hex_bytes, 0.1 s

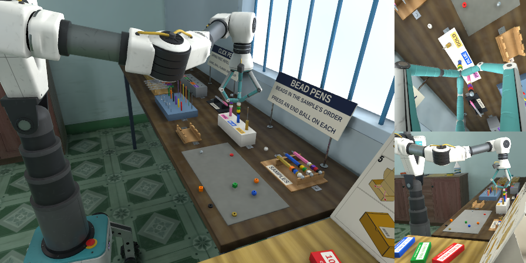R 154 399 963, 1 100 1, -78 1 63, 5, tips 0 -8 164, 8 5 165, -8 5 165. Base. Camera 506, 0 46 89, 100 0 0

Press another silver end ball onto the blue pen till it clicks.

7FE8017E1800800800F84800800800800800800800800800800800800
